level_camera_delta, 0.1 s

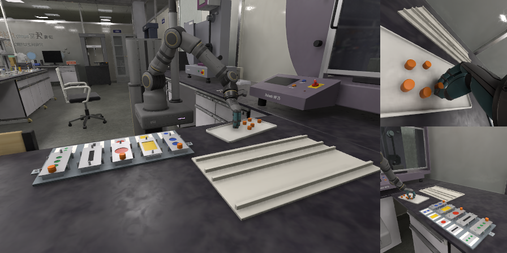R 195 294 812, 0 100 -7, 3 -7 -100, 13, tips 13 26 105, 18 52 106, 4 50 105. Base. Camera 1112, 0 35 94, 100 1 0

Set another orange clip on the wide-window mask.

R500500500500500500487t501507497i499497498m500500500 B500500500
